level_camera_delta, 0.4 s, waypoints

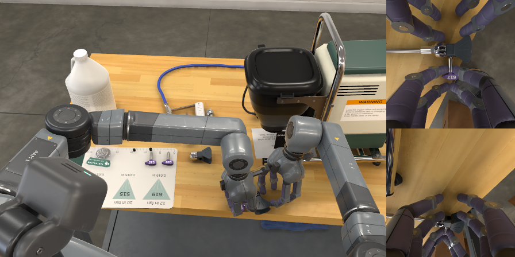R 228 1067 694, -18 98 -10, 50 0 -87, 28, tips 22 -24 176, 22 24 176, -22 23 176, -22 -23 176. L 118 1067 654, 9 100 3, 31 0 -95, 4, tips 22 11 176, 22 -13 175, -22 -9 175, -22 6 175. Camera 1090, -2 74 67, 100 2 0

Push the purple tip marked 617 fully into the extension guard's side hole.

R500500500500500500501t500500500i500500500m500501500r500500500 L503501501500500500496t500496498i500507498m500506498r500493497
